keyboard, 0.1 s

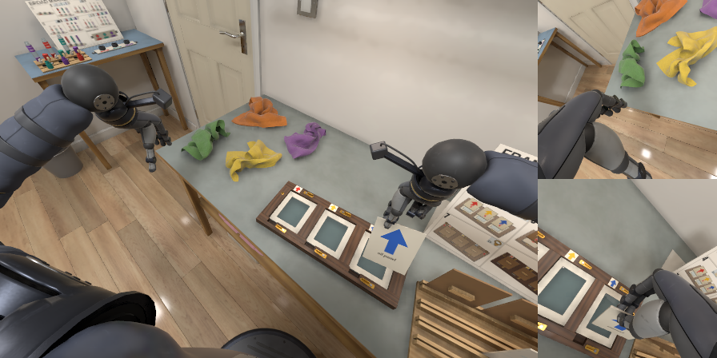R 279 450 263, -20 94 -29, 57 35 74, 0, tips 15 40 124, 23 52 125, 7 53 125, -10 43 56, -22 42 51. L -280 384 423, 1 99 -15, 6 -15 -99, 96, tips 15 12 123, 21 -106 124, 4 -106 125, -13 -107 122, -28 -104 102. Base. Camera 611, 0 75 66, 100 0 0

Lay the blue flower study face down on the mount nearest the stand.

R> a4 f4 s3 k1 e1 j1
